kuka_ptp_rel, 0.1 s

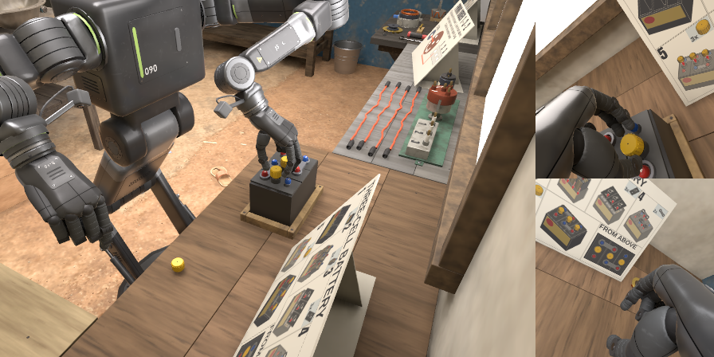R joints 128 106 -116 135 -108 73 -148, 324 -395 238, 0 0 -100, 100 0 0, 20, tips 15 22 124, 15 72 126, 6 44 74, -10 41 66, -21 39 59. L joints 99 14 -109 120 57 -91 126, 385 14 156, 0 -1 -100, -96 -28 0, 31, tips 15 -24 124, 24 -69 126, 6 -69 126, -10 -40 66, -22 -39 59. Torso joints 347. Base. Camera 780 -587 671, -46 65 -61, 81 58 2

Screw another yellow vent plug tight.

R: PTP_REL {A1 0.26, A2 -0.12, A3 0.49, A4 0.07, A5 0.45, A6 0.52, A7 0.04}
R: GRIP(20.1)
L: PTP_REL {A1 0.75, A2 -0.49, A3 -0.05, A4 -0.35, A5 1.42, A6 -0.49, A7 1.62}
L: GRIP(20.7)
L: SET_thumb({thumb_x 0.0, thumb_y -1.7, thumb_z 0.0})
L: SET_index({index_x 0.0, index_y 1.8, index_z 0.0})
L: SET_middle({middle_x 0.0, middle_y 1.7, middle_z 0.0})
SET_torso({t1 -2.8})
